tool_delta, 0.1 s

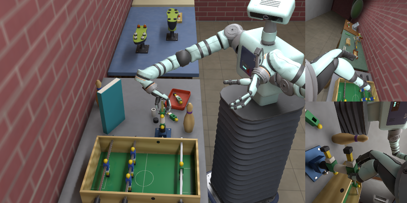R 20 1021 1258, -2 79 -61, 100 -2 -5, 19, tips 12 22 104, 20 53 106, 6 53 106. L 241 651 894, -96 27 2, -6 -29 96, 81, tips 13 10 103, 18 -89 104, 3 -89 105. Base. Camera 1185, -2 60 80, 100 3 0

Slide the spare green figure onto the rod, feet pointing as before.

R500500500500500500502t500498500i500501500m500501500 L500500500 B500500500
